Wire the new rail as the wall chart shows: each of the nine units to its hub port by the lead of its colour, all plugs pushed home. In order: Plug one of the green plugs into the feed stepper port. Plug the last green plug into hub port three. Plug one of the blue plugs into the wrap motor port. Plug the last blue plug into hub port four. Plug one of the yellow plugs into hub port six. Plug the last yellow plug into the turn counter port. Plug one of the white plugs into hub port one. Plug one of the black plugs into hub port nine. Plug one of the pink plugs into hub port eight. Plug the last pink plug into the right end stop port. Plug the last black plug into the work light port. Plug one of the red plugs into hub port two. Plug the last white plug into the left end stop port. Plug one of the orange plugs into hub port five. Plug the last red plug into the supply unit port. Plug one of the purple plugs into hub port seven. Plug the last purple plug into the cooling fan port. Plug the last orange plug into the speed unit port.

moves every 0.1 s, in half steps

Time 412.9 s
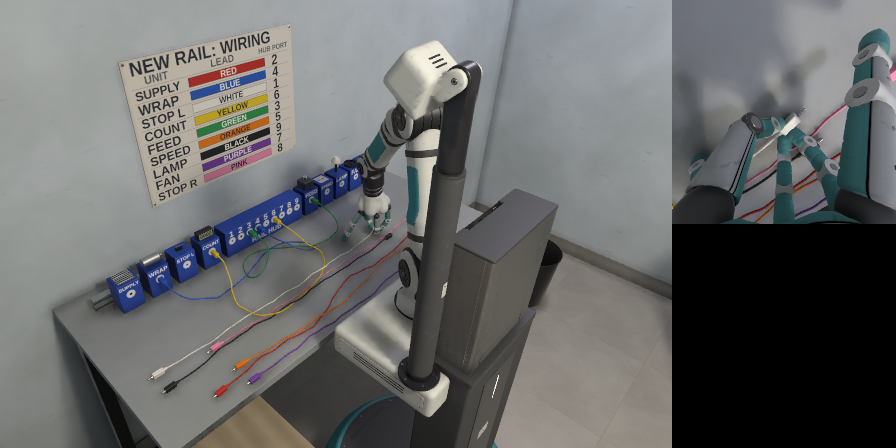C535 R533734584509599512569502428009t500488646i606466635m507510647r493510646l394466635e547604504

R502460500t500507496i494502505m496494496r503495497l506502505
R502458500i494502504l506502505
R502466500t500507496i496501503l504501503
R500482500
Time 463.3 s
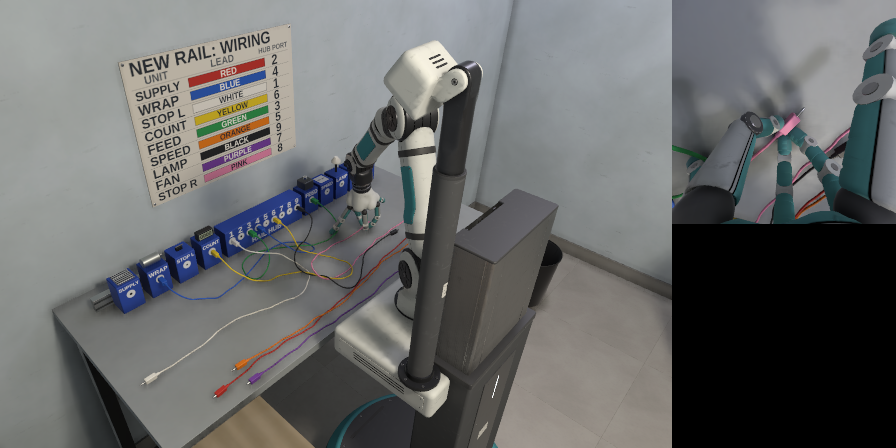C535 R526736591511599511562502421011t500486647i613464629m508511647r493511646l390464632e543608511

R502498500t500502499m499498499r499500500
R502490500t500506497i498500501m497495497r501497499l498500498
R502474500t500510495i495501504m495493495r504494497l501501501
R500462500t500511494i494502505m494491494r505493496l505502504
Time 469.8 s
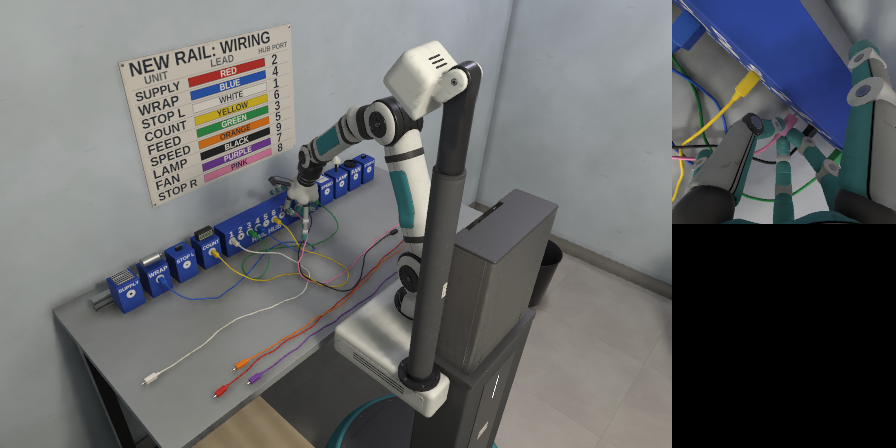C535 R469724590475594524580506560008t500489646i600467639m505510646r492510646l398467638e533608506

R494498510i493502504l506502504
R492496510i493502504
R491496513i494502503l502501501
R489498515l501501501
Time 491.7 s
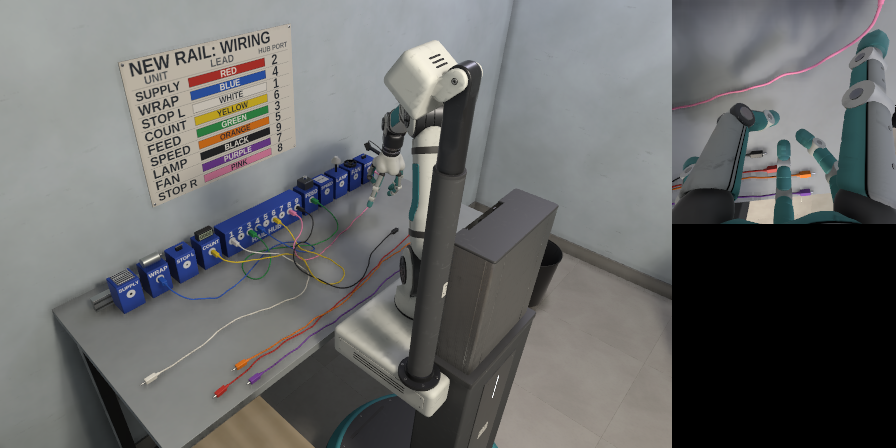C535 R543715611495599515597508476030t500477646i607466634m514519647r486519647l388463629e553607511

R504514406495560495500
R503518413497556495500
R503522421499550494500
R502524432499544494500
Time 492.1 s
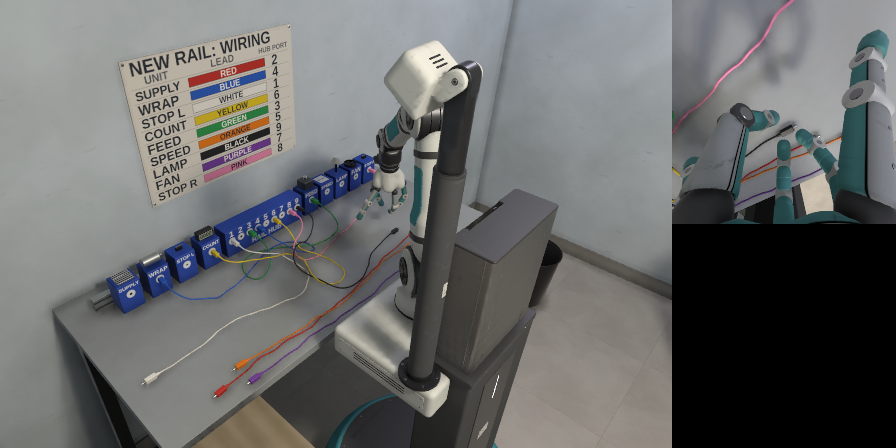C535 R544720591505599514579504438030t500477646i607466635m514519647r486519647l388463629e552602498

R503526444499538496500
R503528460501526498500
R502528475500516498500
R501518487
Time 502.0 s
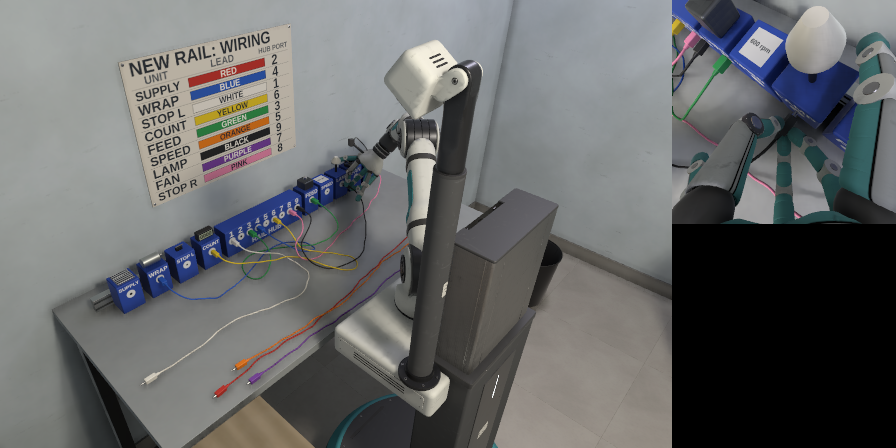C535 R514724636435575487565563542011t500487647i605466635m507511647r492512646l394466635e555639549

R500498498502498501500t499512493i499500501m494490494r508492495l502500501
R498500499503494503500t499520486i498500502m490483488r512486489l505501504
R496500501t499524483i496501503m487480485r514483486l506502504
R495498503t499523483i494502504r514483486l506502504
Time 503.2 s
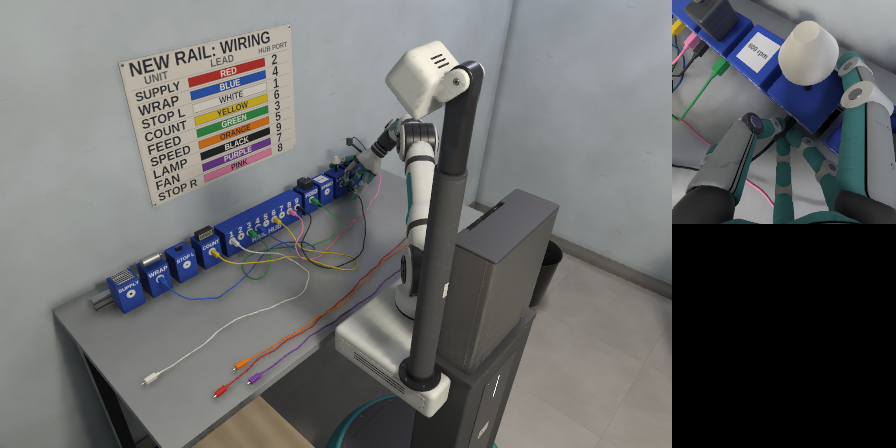C535 R512725637435574485563564544008t500489646i591471644m504510646r491511646l411471645e554643551

R489498507
hold
R498500500500500500500
hold
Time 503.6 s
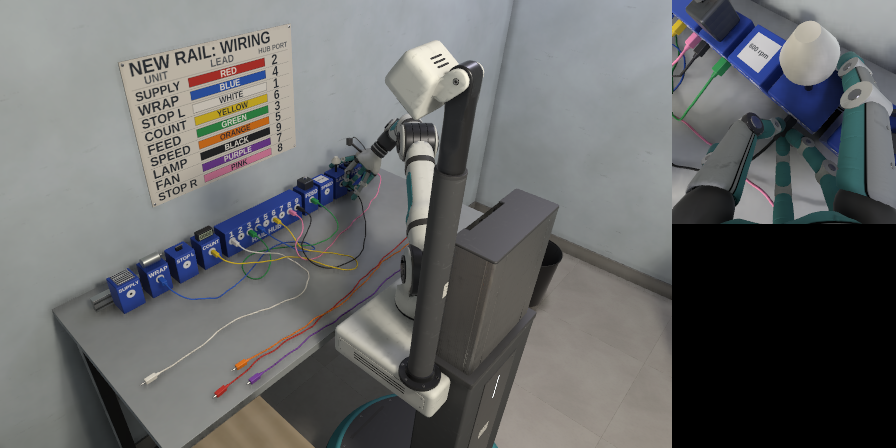C535 R512725637435574485563564544008t500489646i591471644m504510646r491510646l411471645e554643551

hold
hold
R500498498500500500500
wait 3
R500498498
hold
hold
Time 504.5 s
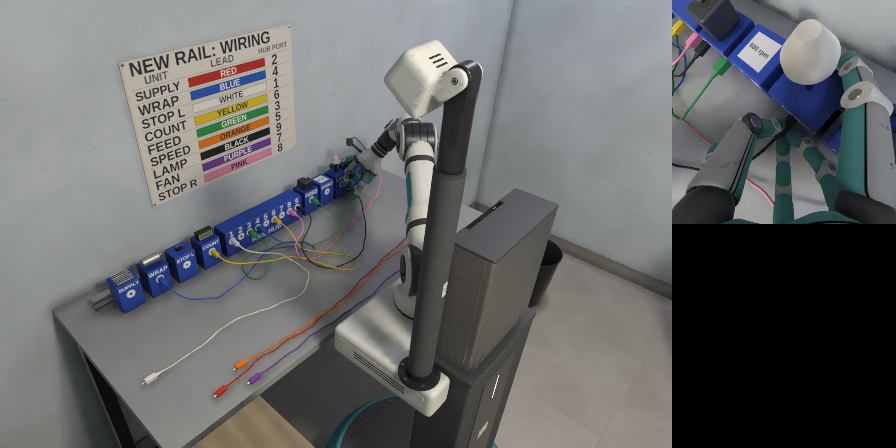C535 R512725637435574485563564544008t500489646i591471644m504510646r491510646l411471645e554643551

hold
Rm488480484
R498498500t500514492i499500501m493489492r507490494
R493498506502502501500t500501499i499500500m499499499r501499499
R489498507504502501500t500499500i499500500m501500500r500501500
Ri500500499m501500500
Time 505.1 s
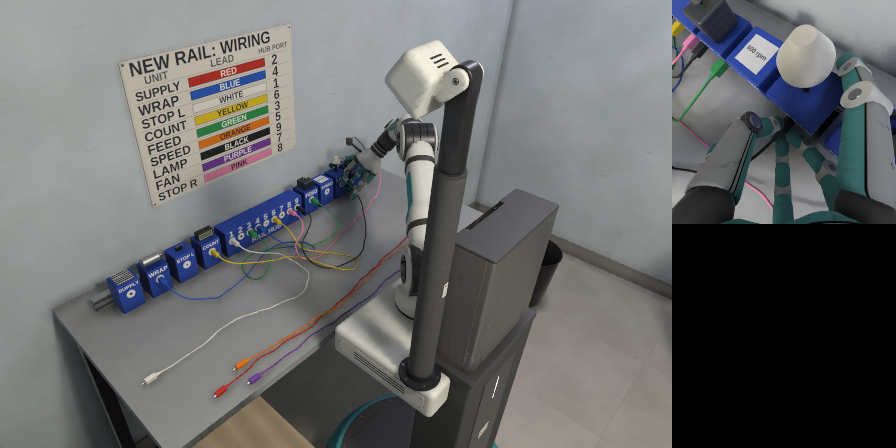C535 R511725638434574486563564545013t500487646i590471644m504512646r489513647l411471645e554643551

Rt500500499i501500500m502500500r502500499
Rt500500499i501500500m502501500r501499499
Rt500496500m504503500r498502499
Rt500496500m504504500r498502499
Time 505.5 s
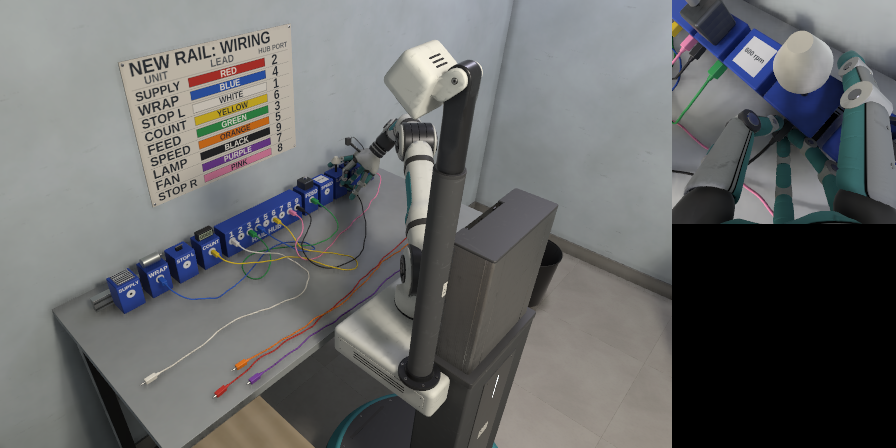C535 R511725638434574486563564545015t500485646i591470644m506513647r489514646l411471645e554643551

Rm502502500r498502499
Rt500499500
Rt500501500m502502501r499500500
Rr501499500
R501494498r501498500
R501490498m503501501r502498500
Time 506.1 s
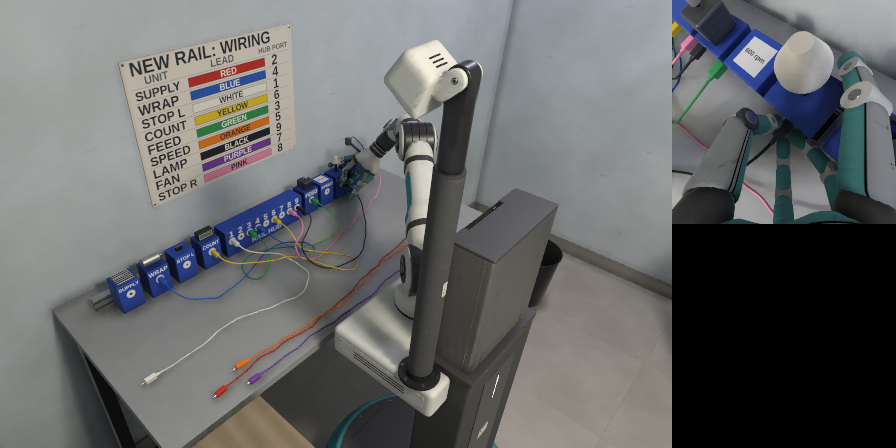C535 R511725638434574487563564545019t500483646i591470644m507515646r488515646l411471645e554642551

R505482495t500497500i509497495m506504500r500501500l490497495
R508472490t500496500i513496492m507504500r500501500l485495491
R511462485499502496500i515495490m507504501r499500500l486496491
R511456479494510491500t500496501i511496491m503502501r499501500l488496492
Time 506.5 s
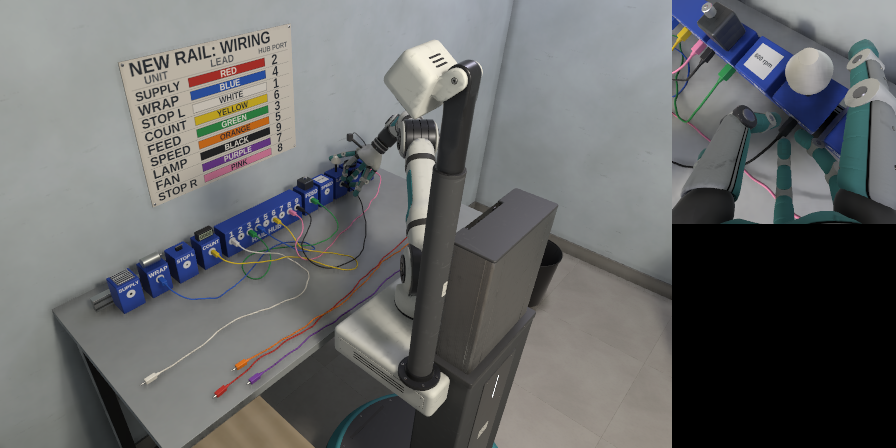C535 R512720637434574487563564544026t500480646i601468639m513518646r488517647l401468640e555639549

R514460472490520484500i509497493l490497492
R516470465486528477500i506498495m499499500l492497493
R521480458484536469500t500499500
R529490450483542465500i501500499
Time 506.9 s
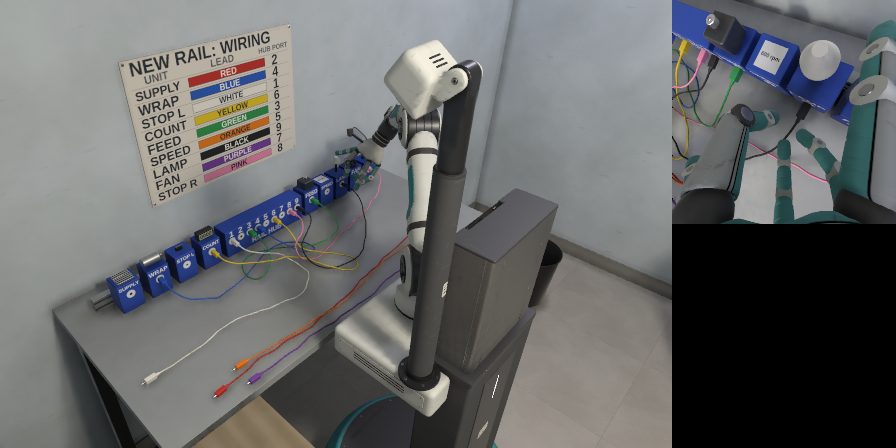C535 R517713630446584492581554523030t500477647i612464630m514519647r487519647l389464630e553627539

R537496440485548465500
R545500431487552464500i501500499l499500499
R552504426491552465500
R560508417494554466500i503499497
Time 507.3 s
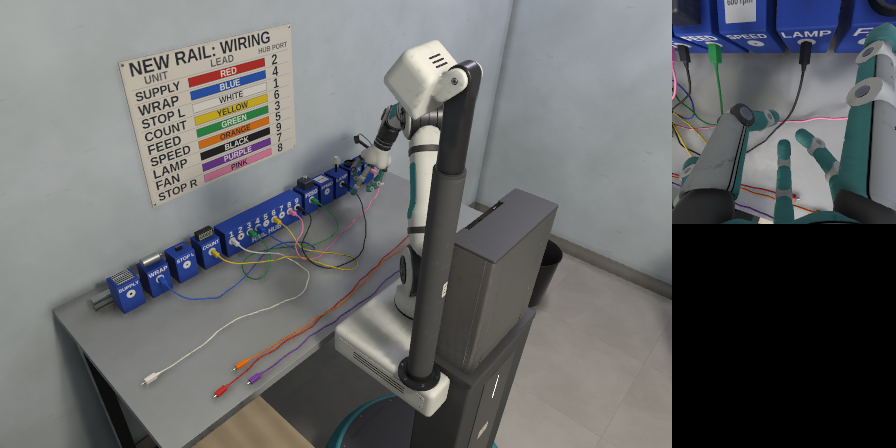C535 R525714618465594499593534489030t500477647i611464631m514518647r487519647l388463629e553613523

R567512412496554468500
R574516406501554469500
R577522403503552470500
R576524407504548474500
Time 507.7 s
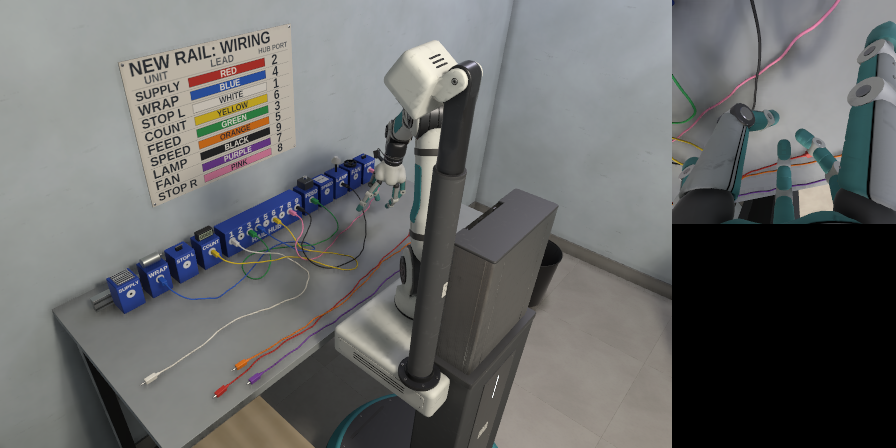C535 R541717599489599508586513450030t500477647i612464630m514518647r487519647l387463629e554604503

R568524417505540480500
R556526433506530484500
R543528448503522487500
R529528466502514491500
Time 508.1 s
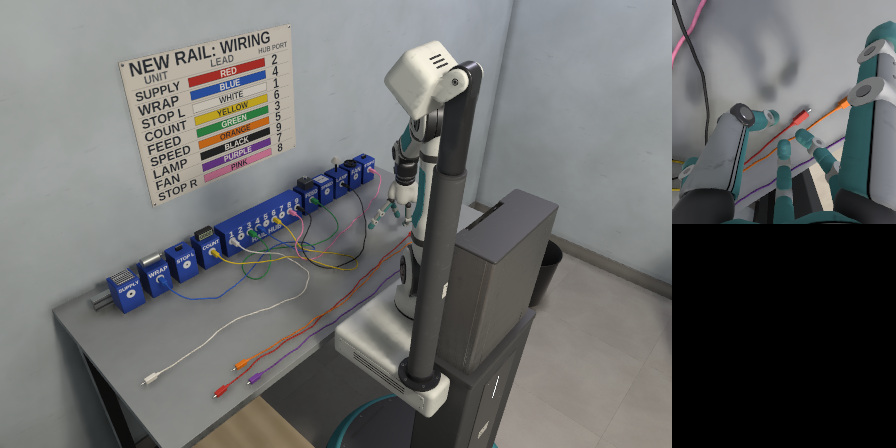C535 R556724581507599513569505427030t500477647i612464630m514518647r487519647l387463629e555601492

R517522484501508496500
R506510492
R503502497
hold
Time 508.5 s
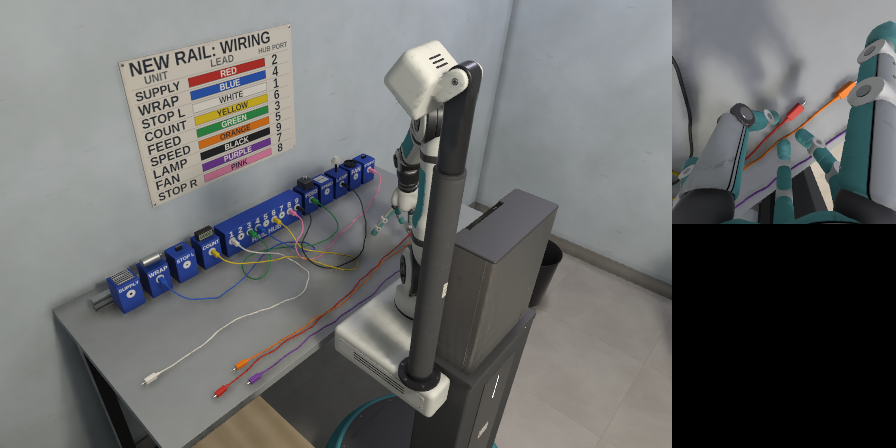C535 R559727579509599513566504425030t500477647i612464630m514518647r487519647l387463629e555600492

hold
hold
hold
R500500502
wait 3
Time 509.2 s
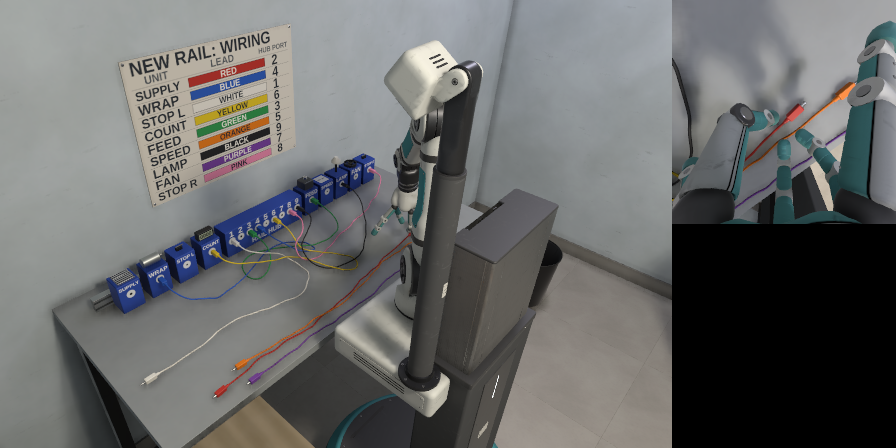C535 R559727579509599513566504425030t500477647i612464630m514518647r487519647l387463629e555601492

R513516501500504500500t500503500i501499499m498497500r502497500
R526532504500506498500t500503499m498497499r502497499l501500501
R521536503t500501500m499499500r501499500l500500501
R509532502t500501499m499499499r501499499
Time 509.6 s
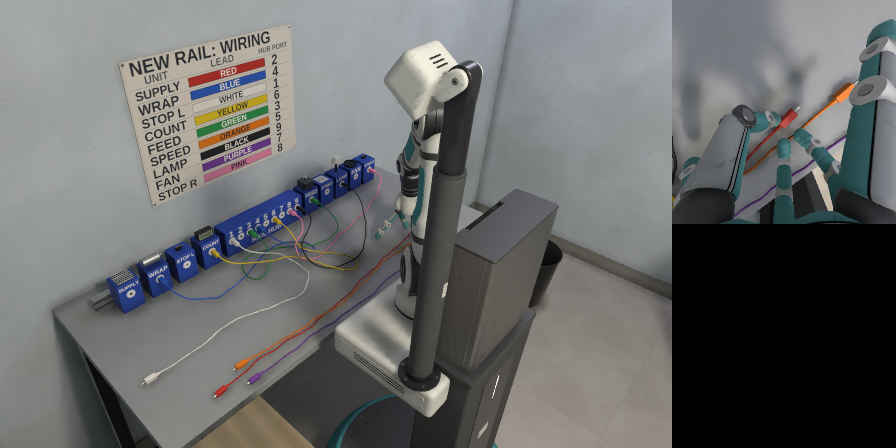C535 R562733580510599512564503423025t500479646i612463630m512516647r488517646l388463629e556602497

R502522500500500500500t500504498i499500501m497496498r502496498l502501502
R500512498t500502500i500500499m498498500r501498500l500501500
Rt500503501m498497501r502497501l499500500
R500502500m498498501
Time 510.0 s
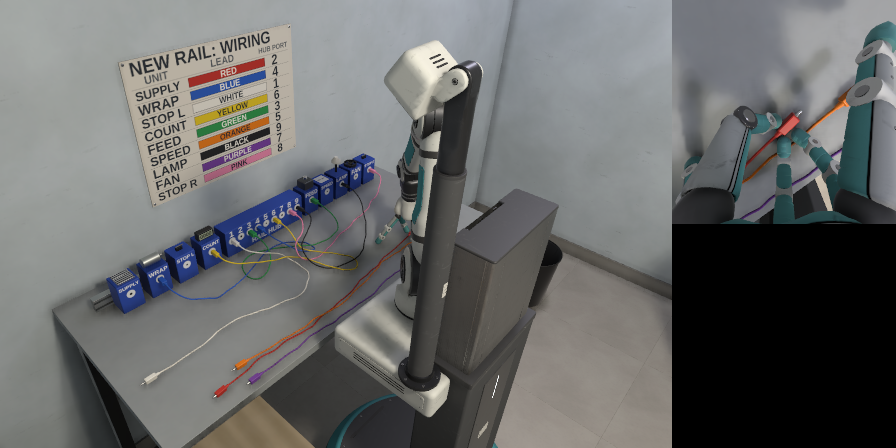C535 R562736580510599512564503423019t500482646i611464631m510514646r490514645l388464630e556602500

Rt500504501m497496500r502498501
R500504502t500505500m497496500r502497501
Rt500505500m497496500r502497501
Rt500502500m497496500r500499501
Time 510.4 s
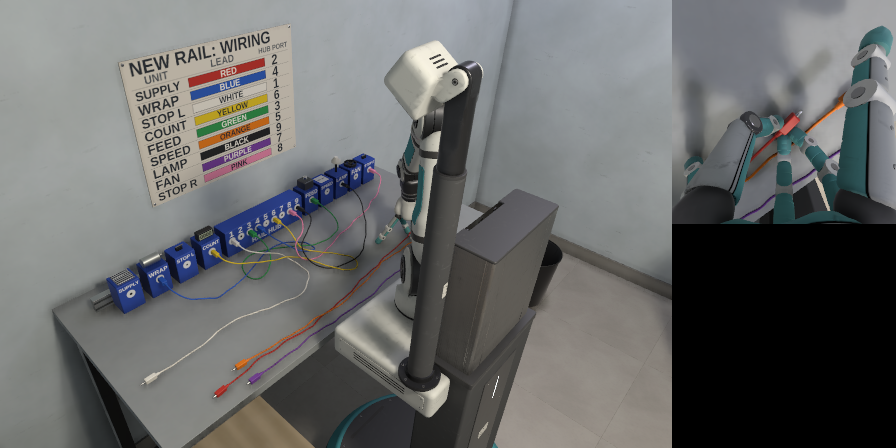C535 R562736580510599512564503423011t500486647i608464633m508511647r493510646l388464630e556602500

Rt500503498m498497498r500499499
Rt500507495i502500498m496495495r502497497l502500501
R500498502t500511494i498501502m495493494r504494496l505501504
R500488500i496502504l507502506
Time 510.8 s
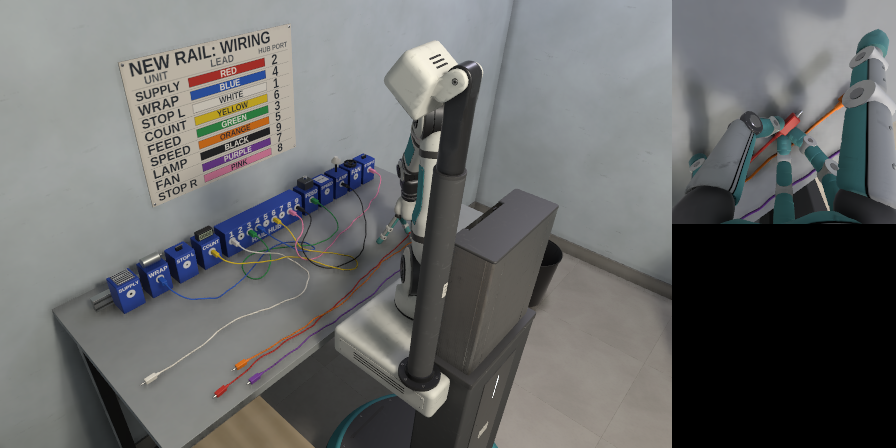C535 R562736580510599512564503423009t500487646i606466635m507510646r493510645l393465635e556603500

R502474500t500509495i495502504l506502505
R501464498t500506497i495501503m496495497r502496498l504502503
R500460498i496501503l503501502
R500462500i495501503
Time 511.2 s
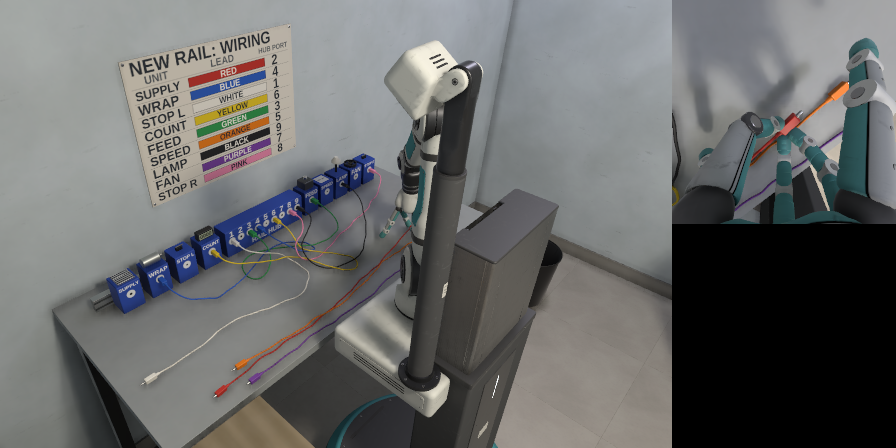C535 R562728580510599513564503423009t500487647i601467639m507510647r493510646l401468641e556601495

R500474502i495502503r503496497
Ri497501502l498499499
Ri497501502
Ri497501502
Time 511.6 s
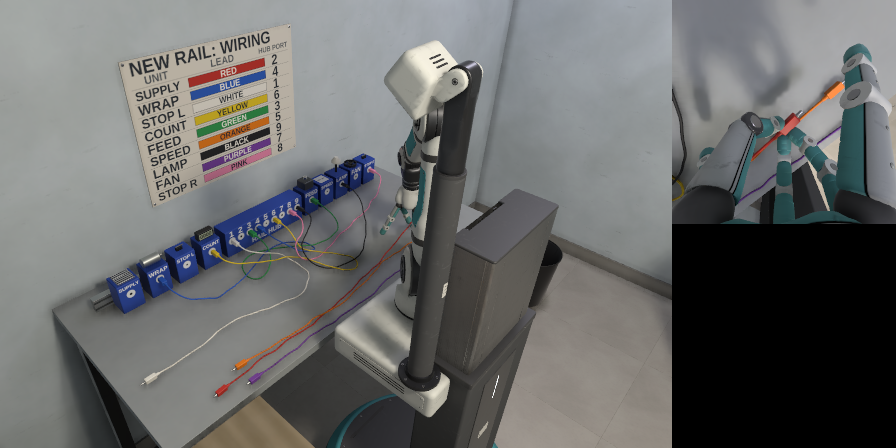C535 R562726580510599512564503423009t500487647i596469642m507510647r493510645l401468641e556601493

R500496498i498501501
R488482495500496500500
R470468489500490502500
R446466482501480504500i498500501l501500501
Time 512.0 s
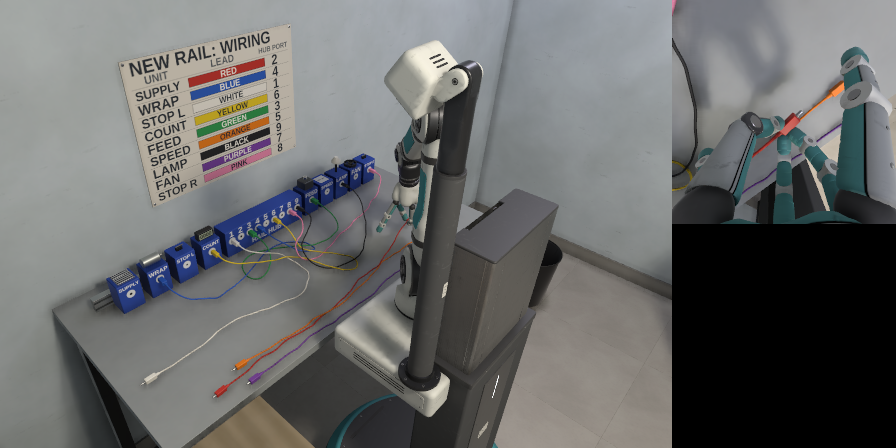C535 R559723579509599513567503426009t500487647i595469643m507510647r493510645l400467640e555600489

R424472475501472504500
R402478468501464504500
R388482463501460506500t500507496m495494496r504495497l499500500
R380488463503456505500t500508495i499501500m495493495
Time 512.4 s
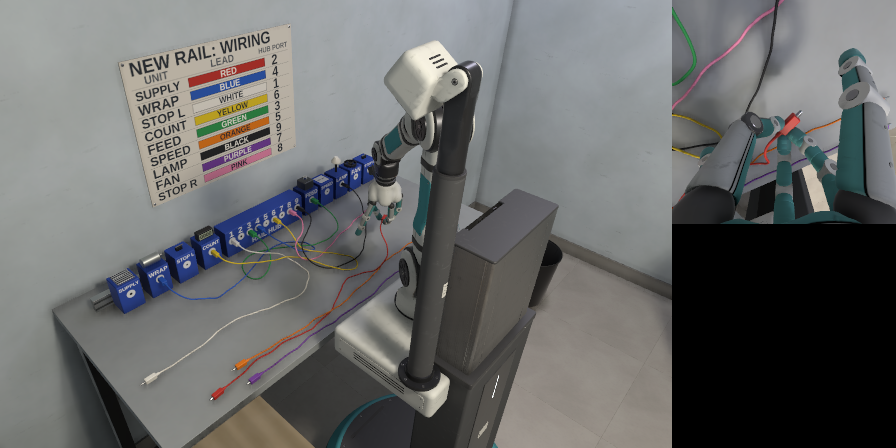C535 R535717571502599516586507449009t500487646i593469644m507510647r493510645l402468641e554599480

R376492462504454507500t500509495r505494496
R373494461506454507500i499501500l501501500
R375496461506454507500i497501501l503501502
R376500462508454506500m494493495r504494496l504501502
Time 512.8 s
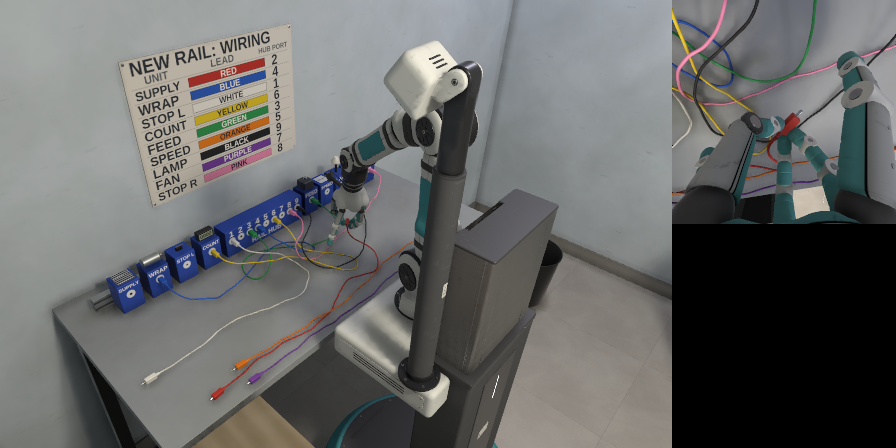C535 R507716563493598520598511482009t500488646i590471644m507510646r493510645l403468641e554599477

R374502465508456506500l505501503
R374502463509456504500l503501502
R374502465511456503500l503501501
R373504467511456503500
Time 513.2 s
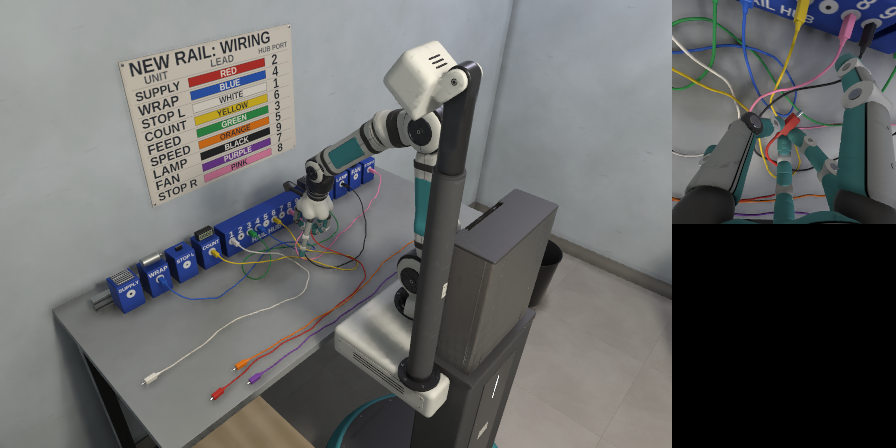C535 R479717555484596524598512516009t500487646i589471645m507510646r493510645l407470644e550599480

R373508469512456505500
R378510472511458503500t500508495l503501501
R387510474511462503500
R401512483511468503500
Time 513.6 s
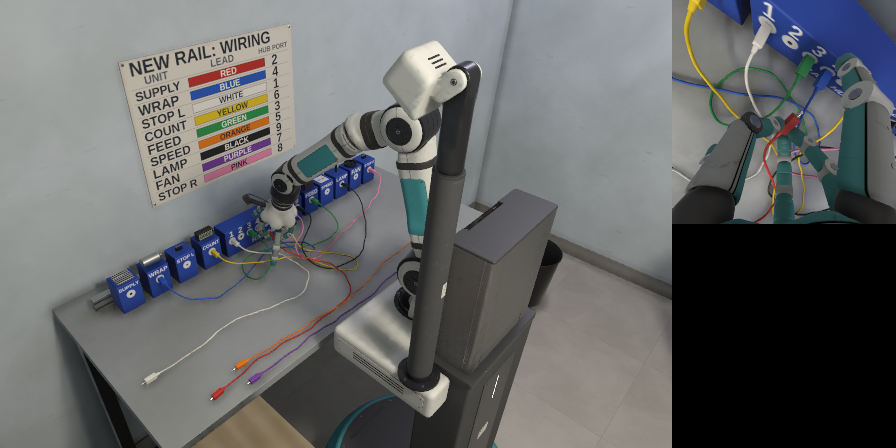C535 R452719549476593526589510545009t500487646i589471645m507510646r493510645l410471645e539601486

R419514489511474502500
R440516498507482502500
R458516506503490503500t500507497m495494496r504495497
R481510507502496501500t500506497m496495496r503496497
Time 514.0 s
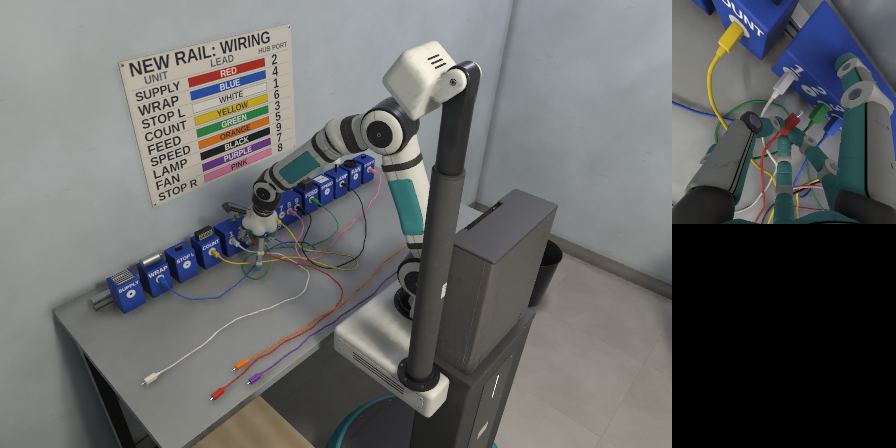C535 R440722549472592528583508556009t500487646i589471645m507510646r493510645l411471645e529604490

Rm496496497r503496498
R502496500t500506497
hold
hold
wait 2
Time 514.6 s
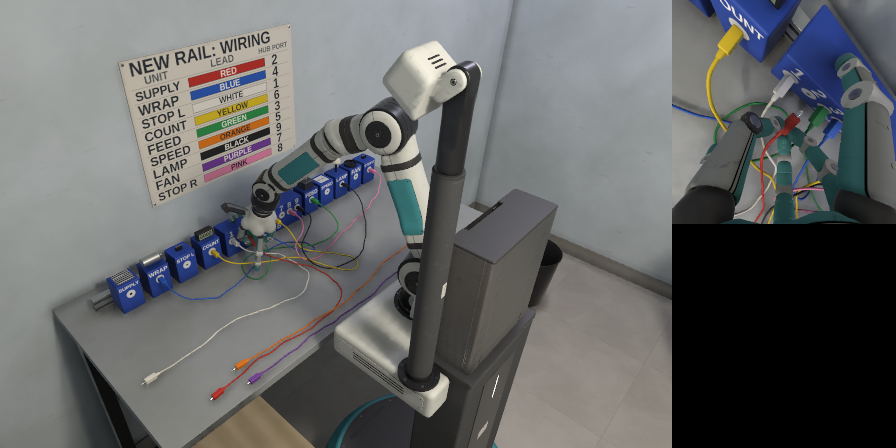C535 R440722549472592528583508556009t500487646i589471645m507510646r493510646l411471645e528604490

R504498501
hold
hold
hold
R496498507499498502500t500504498i501500500m497497498r502497498l499500500
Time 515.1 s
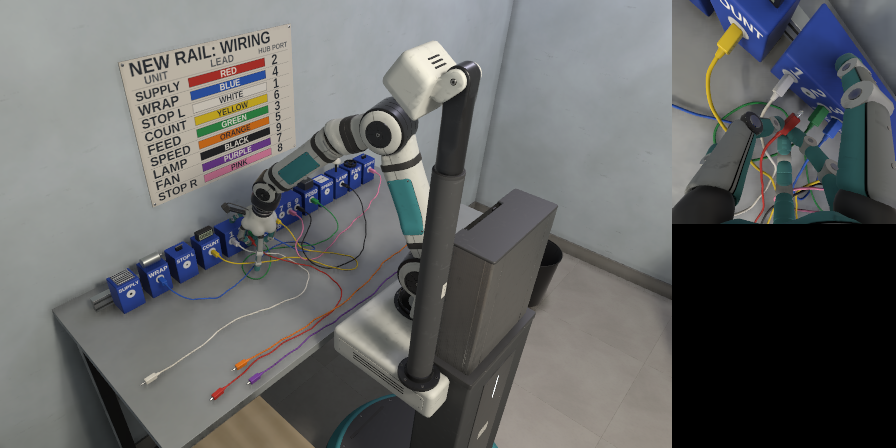C535 R440722549472592528583508556009t500487646i589471645m507510646r493510646l411471645e529604490

R491502513t500503498i503499498r502498498l497499499
R490506511t500502499i506498497m498498499l494498497
R494508508i508497496r501498499l493498496
R497510505i508497496l493498496
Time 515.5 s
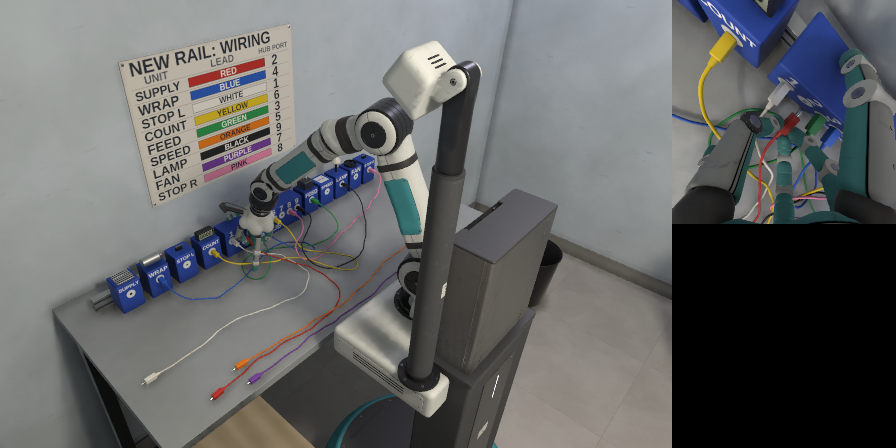C535 R437724551471592527582509557010t500486647i595469642m507511647r493510645l406469642e526606492

R499512504500500502500l494498497
R500508502i504499498l496499497
Rt500502499i503499498r501499499l497499498
Ri503499498m498498499l497499498
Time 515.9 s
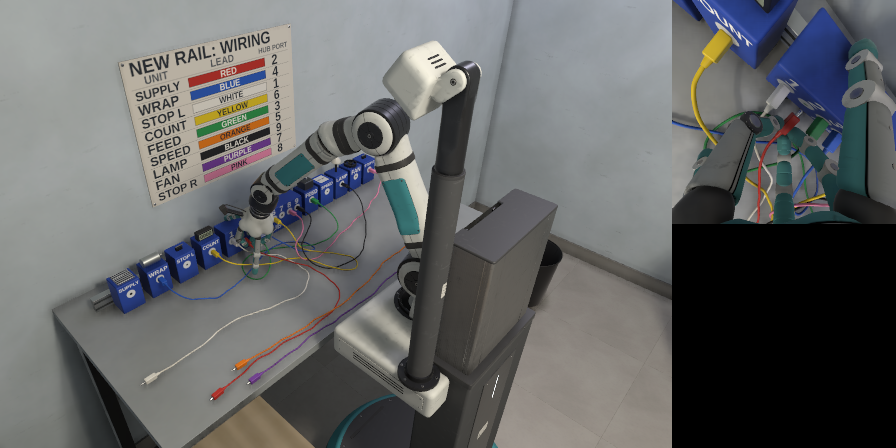C535 R437726552470592527582510556010t500486647i601467639m507511647r493510646l400467639e525606493

Ri504499497l497499498
Ri503499498l498499498
R497500503502502501500i502499498
R491502506504502501500i502499498l498499499
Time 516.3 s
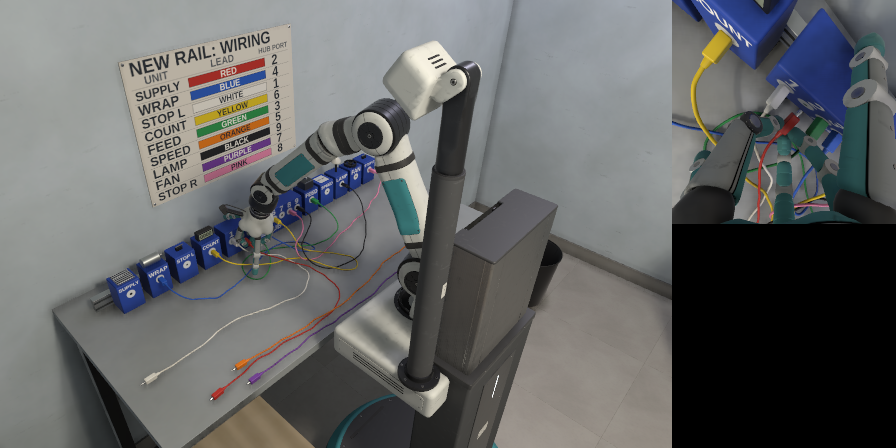C535 R436726552470591528582510556011t500486647i605466636m507511647r493511646l397466637e524606493

R492500508i503499497
R494496510
R496494509m501498499r501500500l498500498
R500494508498498500500
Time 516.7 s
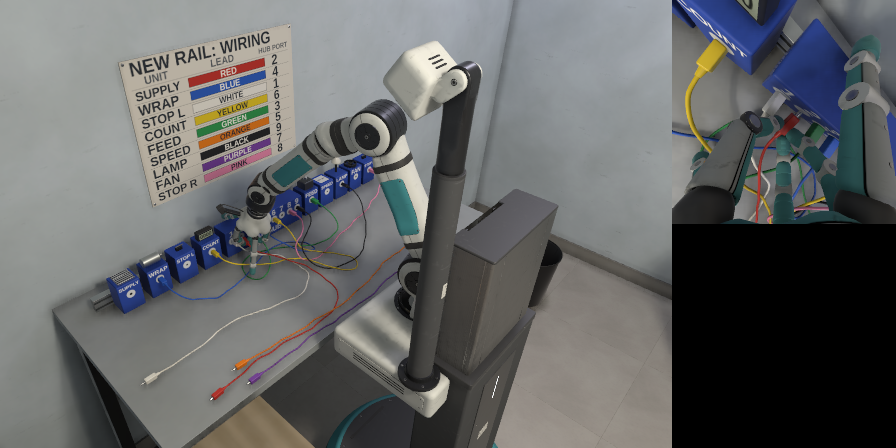C535 R435726553470591529582509556010t500486647i604466637m505510646r492510646l395466636e523607494

R499492506498496499500
R499492506498496499500m502499500l501500500
R501492504498498499500
R501490504498498499500l501500501
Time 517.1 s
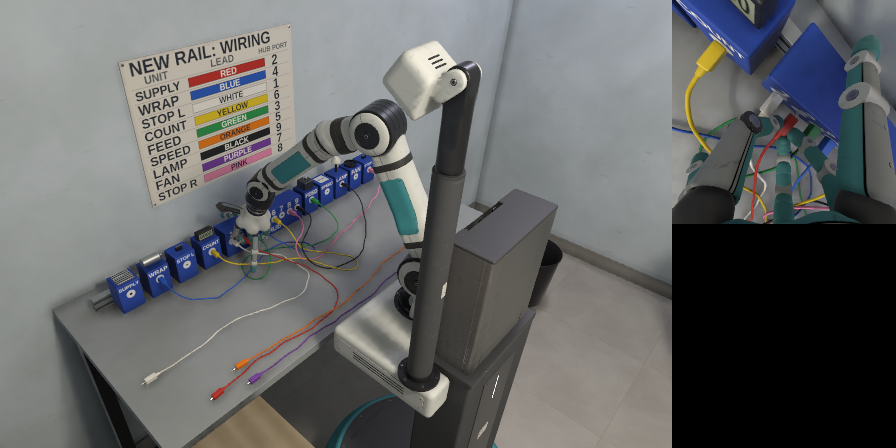C535 R435725554471592527581508558011t500486647i604466637m507511647r491511646l395466635e523607494

hold
Rm501498499r501499499
Rr501498499
hold
Rt500504498m499496498r502496498
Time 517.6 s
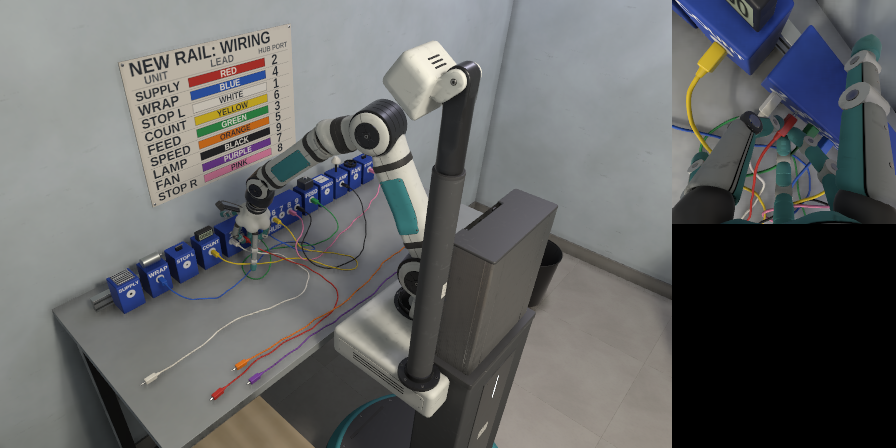C535 R435724554472592526581508558012t500486647i604466637m507511647r491511646l394466635e523607494

R502498501500496500500t500512493i504499497m495491494r507491494l501501501
R501498504500492500500t500520487i502499498m491485489r511485489l504501503
R499496504t500524483i499500500m489482486r513482485l506502504
R496496507i497501503l506502504
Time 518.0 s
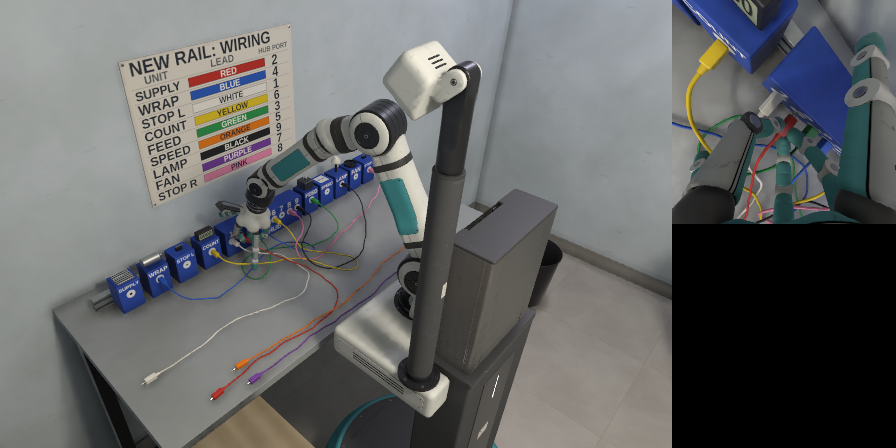C535 R434724554471592525579508561008t500488646i605466636m506510645r492510645l397467638e523607495

R494498510i494502504m488482486r513483487l506502504
R492496510i494502504l507502504
R492496510i494502504l507502504
R491496513i494502504l506502503
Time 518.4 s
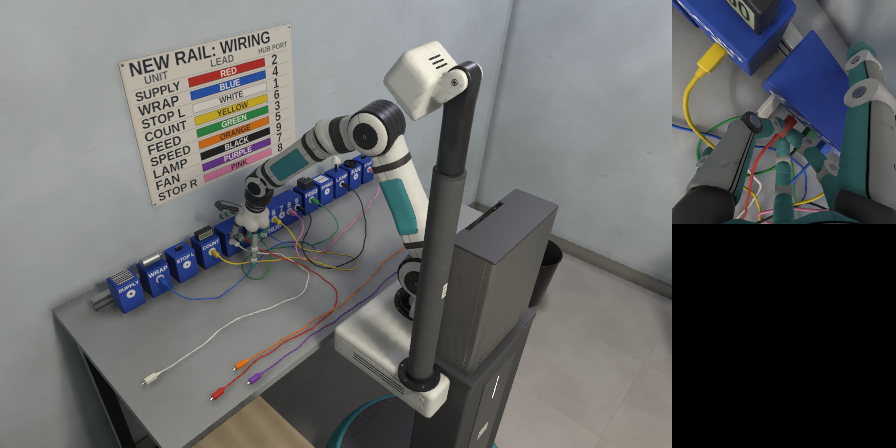C535 R434724555471593525579508561008t500488645i599468640m505510645r491510646l404469642e522608495

R489496515i494502503r514483486l505502503
R487496515
R493498512500500502500
Ri496501502l502500501
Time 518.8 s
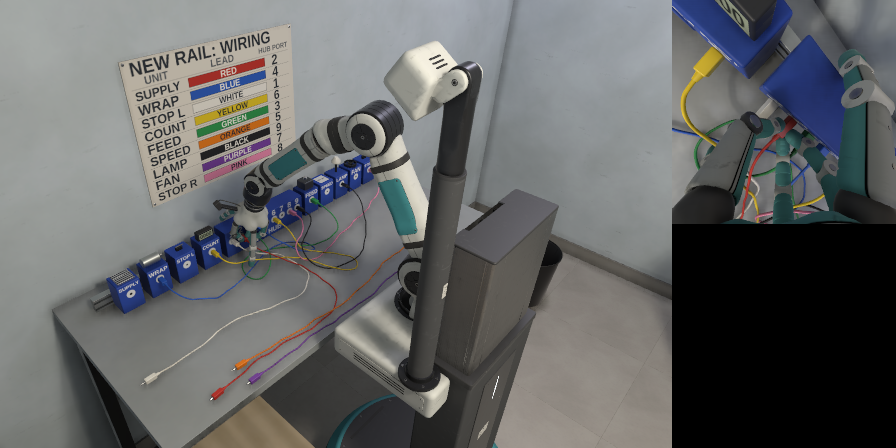C535 R433724556471593524579508561008t500488645i592470644m504510645r490510646l409471645e522608496

hold
hold
R500500502500500500500
hold
hold
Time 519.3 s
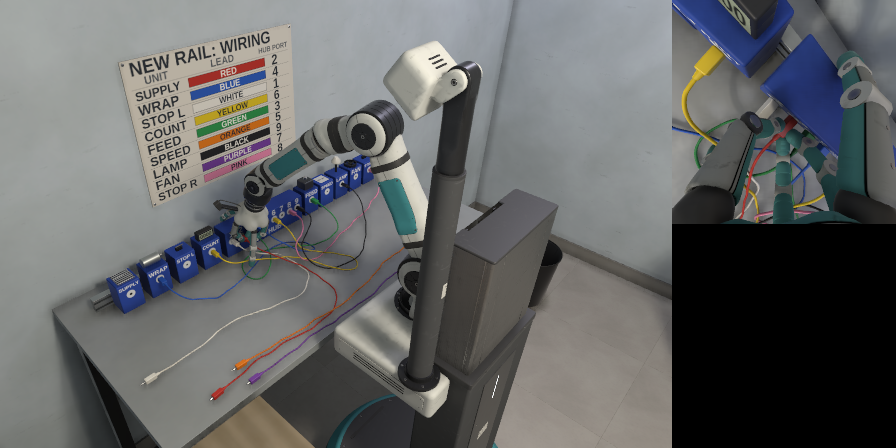C535 R433724556471593524578508562008t500489645i591470644m504510645r491510646l410471645e522608496

hold
R502498500
hold
hold
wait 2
